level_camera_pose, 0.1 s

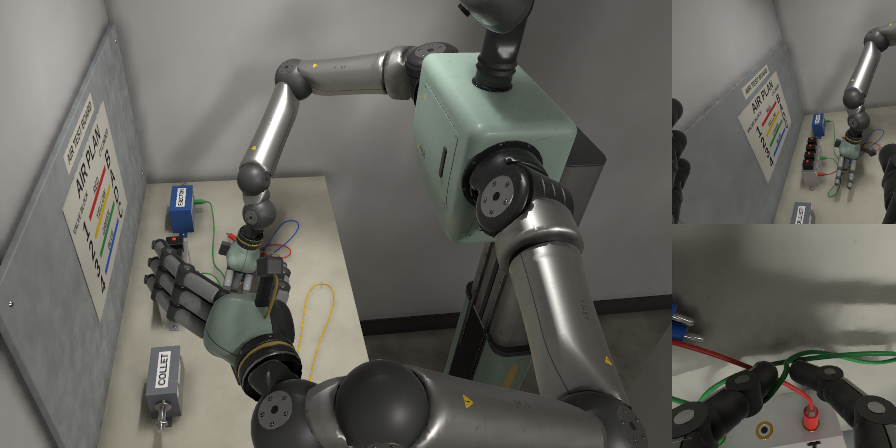R -213 1006 967, -33 93 -14, 14 -10 -99, 7, tips 0 -13 145, 23 102 129, 0 11 147, -23 103 129. L -110 455 469, -42 10 90, 87 34 36, 126, tips 0 76 145, 23 -74 147, 0 -74 147, -23 -74 147. Base. Camera 1939, 3 63 78, 100 -5 0
R447751492467593486514490401007t500500500i500500500m500500500r500500500 L473614367458510590587534536126t500500500i500500500m500500500r500500500 B500500500

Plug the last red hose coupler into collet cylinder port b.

R448752493467593486514490401007r500499501
